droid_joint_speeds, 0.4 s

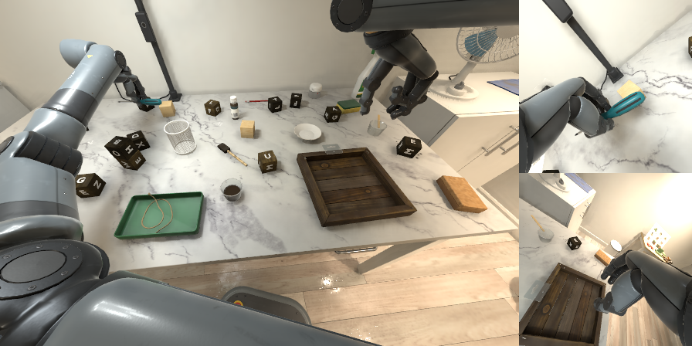R joints 127 60 -97 109 109 -115 146, 511 -157 254, -1 -1 -100, 13 -99 1, 40, tips 17 19 124, 26 75 125, 6 75 125, -13 40 67. L joints 52 69 -26 53 64 -63 8, 677 631 101, 6 2 -100, -95 -31 -6, 14, tips 17 -32 123, 25 -62 124, 6 -64 125, -14 -58 121. Torso joints 442. Base. Head 13 50. Camera 126 17 443, 63 14 -76, 22 -98 0

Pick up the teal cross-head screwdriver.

[0.00, 0.00, 0.00, 0.00, 0.00, 0.00, 0.00, 0.59, 0.000, 0.000, 0.000, 0.000, 0.000, 0.000, 0.000, 0.000, 0.000, 0.000, 0.000, 0.000, -0.50, 0.33, 0.35, 0.82, 0.39, 0.06, 0.05, 1.00, -0.002, -0.004, -0.001, 0.000, 0.000, 0.000, 0.000, 0.003, 0.000, 0.000, 0.000, 0.000, -0.001, 0.000, 0.000, 0.000, 0.00, 0.00]
